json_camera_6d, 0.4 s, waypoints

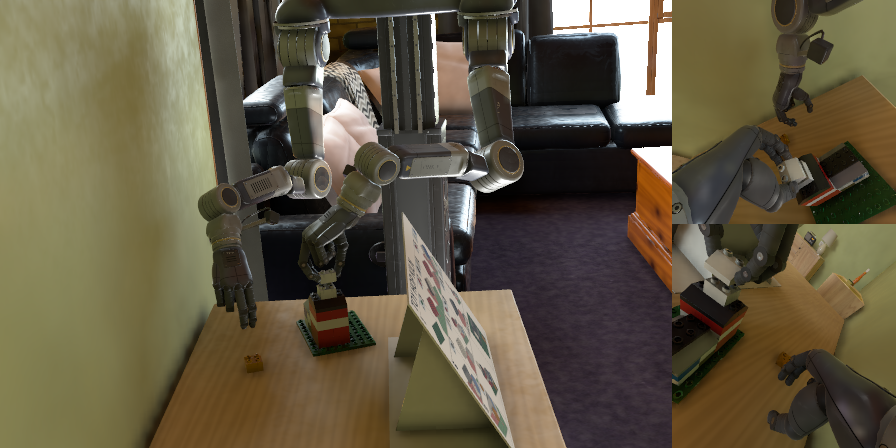R -181 184 1713, 8 94 32, 23 29 -93, 44, tips 15 17 124, 24 76 125, 7 77 125, -10 40 67, -22 39 60. L -20 94 1665, 8 94 32, 96 -15 22, 25, tips 15 -25 124, 24 -66 125, 6 -65 125, -10 -43 56, -22 -42 51. Base. Camera 777, -8 -94 -32
{"right": {"position": [-0.181, 0.184, 1.713], "rotation": [0.969, -0.148, 0.197, 0.234, 0.295, -0.927], "gripper": 0.044, "thumb": [0.015, 0.017, 0.124], "index": [0.024, 0.076, 0.125], "middle": [0.007, 0.077, 0.125], "ring": [-0.010, 0.040, 0.067], "little": [-0.022, 0.039, 0.060]}, "left": {"position": [-0.020, 0.094, 1.665], "rotation": [-0.252, -0.297, 0.921, 0.965, -0.151, 0.215], "gripper": 0.025, "thumb": [0.015, -0.025, 0.124], "index": [0.024, -0.066, 0.125], "middle": [0.006, -0.065, 0.125], "ring": [-0.010, -0.043, 0.056], "little": [-0.022, -0.042, 0.051]}, "base": [0.000, 0.000, 0.000]}

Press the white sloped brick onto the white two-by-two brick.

{"right": {"position": [-0.181, 0.184, 1.713], "rotation": [0.969, -0.148, 0.197, 0.234, 0.295, -0.926], "gripper": 0.044, "thumb": [0.015, 0.018, 0.124], "index": [0.024, 0.076, 0.125], "middle": [0.007, 0.076, 0.125], "ring": [-0.010, 0.040, 0.067], "little": [-0.021, 0.039, 0.060]}, "left": {"position": [-0.020, 0.095, 1.665], "rotation": [-0.254, -0.297, 0.920, 0.965, -0.149, 0.218], "gripper": 0.011, "thumb": [0.018, -0.058, 0.111], "index": [0.022, -0.049, 0.119], "middle": [0.005, -0.047, 0.117], "ring": [-0.010, -0.043, 0.056], "little": [-0.022, -0.042, 0.051]}, "base": [0.000, 0.000, 0.000]}
